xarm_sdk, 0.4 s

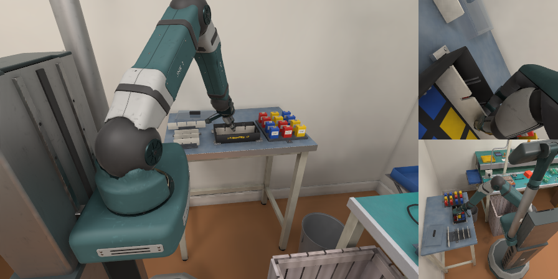R 348 567 33, 39 9 -91, 3 99 11, 0, tips 15 40 124, 16 56 125, 6 44 64. Base. Camera 190 -347 497, 4 87 -49, 100 -6 -3
arm.set_servo_cartesian([348.0, 567.0, 33.0, 173.4, 22.9, 175.7])
arm.set_gripper_position(0)
arm.move_thumb(15.0, 40.0, 124.4)
arm.move_index(16.3, 55.9, 125.5)
arm.move_middle(6.5, 44.1, 64.3)
base.move(0.0, 0.0, 0.0)

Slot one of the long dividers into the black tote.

arm.set_servo_cartesian([348.8, 566.6, 33.0, 173.4, 22.9, 175.7])
arm.set_gripper_position(50)
arm.move_thumb(15.0, 31.9, 124.2)
arm.move_index(15.2, 61.5, 125.0)
arm.move_middle(6.5, 43.6, 68.3)
